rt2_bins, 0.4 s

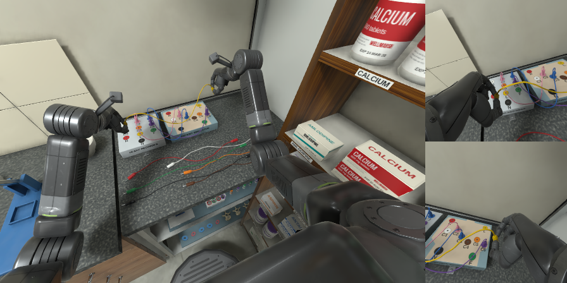R 646 -265 199, 16 32 -93, 98 -17 11, 2, tips 17 35 106, 19 58 107, 6 45 63, -10 43 56, -22 41 51. L 579 98 175, 20 -34 -92, -97 -21 -14, 2, tips 17 -35 106, 18 -58 107, 6 -45 63, -10 -43 56, -22 -42 51. Base. Camera 67 -30 572, 62 -25 -74, -37 -93 0

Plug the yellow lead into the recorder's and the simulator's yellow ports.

0 169 143 136 181 133 117 255 128 128 128 128 128 128 128 128 128 128 128 128 128 128 128 165 118 126 77 134 148 255 128 128 128 129 129 127 128 128 128 128 128 128 128 128 128 128 128 128
